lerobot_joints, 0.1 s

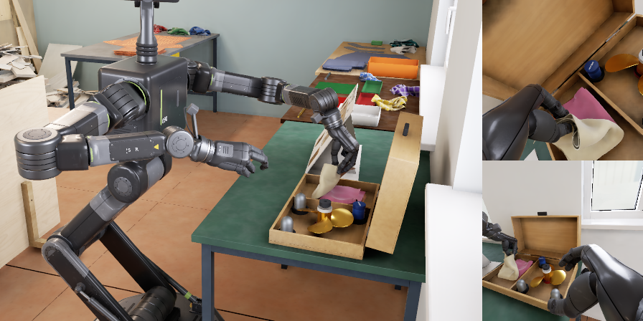R joints 139 95 -139 134 78 -23 56, 401 -220 1041, 18 71 -68, 97 0 26, 60, tips 15 9 124, 24 84 125, 6 84 125, -10 40 66, -21 39 59. L joints 78 32 -73 82 59 -74 38, 595 143 920, -14 2 -99, -97 18 14, 0, tips 15 -35 126, 24 -49 125, 7 -52 127, -10 -43 56, -22 -42 51. Torso joints 282. Base. Camera 773 -1472 1556, -28 89 -36, 95 31 2
{"right_j1.pos": 138.6, "right_j2.pos": 94.7, "right_j3.pos": -139.5, "right_j4.pos": 134.1, "right_j5.pos": 77.5, "right_j6.pos": -22.7, "right_j7.pos": 55.9, "right_grip.pos": 63, "right_thumb_x.pos": 14.8, "right_thumb_y.pos": 9.3, "right_thumb_z.pos": 124.4, "right_index_x.pos": 23.7, "right_index_y.pos": 84.3, "right_index_z.pos": 125.3, "right_middle_x.pos": 6.1, "right_middle_y.pos": 84.3, "right_middle_z.pos": 125.0, "right_ring_x.pos": -10.1, "right_ring_y.pos": 40.4, "right_ring_z.pos": 65.5, "right_little_x.pos": -21.3, "right_little_y.pos": 39.5, "right_little_z.pos": 59.2, "left_j1.pos": 77.9, "left_j2.pos": 32.1, "left_j3.pos": -72.5, "left_j4.pos": 81.9, "left_j5.pos": 59.0, "left_j6.pos": -73.9, "left_j7.pos": 38.3, "left_grip.pos": 0, "left_thumb_x.pos": 14.7, "left_thumb_y.pos": -35.1, "left_thumb_z.pos": 125.7, "left_index_x.pos": 24.3, "left_index_y.pos": -48.9, "left_index_z.pos": 125.2, "left_middle_x.pos": 6.6, "left_middle_y.pos": -51.8, "left_middle_z.pos": 126.6, "left_ring_x.pos": -10.1, "left_ring_y.pos": -43.0, "left_ring_z.pos": 56.0, "left_little_x.pos": -21.8, "left_little_y.pos": -42.0, "left_little_z.pos": 51.3, "t1.pos": 282.5, "forward.pos": 0.0, "left.pos": 0.0, "turn_left.pos": 0.0}

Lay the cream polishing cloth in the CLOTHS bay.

{"right_j1.pos": 138.6, "right_j2.pos": 94.7, "right_j3.pos": -139.5, "right_j4.pos": 134.1, "right_j5.pos": 77.5, "right_j6.pos": -22.7, "right_j7.pos": 55.9, "right_grip.pos": 62, "right_thumb_x.pos": 14.9, "right_thumb_y.pos": 9.7, "right_thumb_z.pos": 124.3, "right_index_x.pos": 23.7, "right_index_y.pos": 84.4, "right_index_z.pos": 125.4, "right_middle_x.pos": 6.0, "right_middle_y.pos": 84.5, "right_middle_z.pos": 125.0, "right_ring_x.pos": -10.2, "right_ring_y.pos": 40.4, "right_ring_z.pos": 65.6, "right_little_x.pos": -21.0, "right_little_y.pos": 39.5, "right_little_z.pos": 59.2, "left_j1.pos": 78.0, "left_j2.pos": 30.4, "left_j3.pos": -72.9, "left_j4.pos": 78.8, "left_j5.pos": 59.0, "left_j6.pos": -74.2, "left_j7.pos": 37.9, "left_grip.pos": 0, "left_thumb_x.pos": 16.9, "left_thumb_y.pos": -56.2, "left_thumb_z.pos": 118.6, "left_index_x.pos": 21.4, "left_index_y.pos": -40.6, "left_index_z.pos": 122.4, "left_middle_x.pos": 5.5, "left_middle_y.pos": -42.2, "left_middle_z.pos": 121.7, "left_ring_x.pos": -10.2, "left_ring_y.pos": -43.2, "left_ring_z.pos": 55.8, "left_little_x.pos": -21.4, "left_little_y.pos": -42.0, "left_little_z.pos": 51.3, "t1.pos": 282.5, "forward.pos": 0.0, "left.pos": 0.0, "turn_left.pos": 0.0}
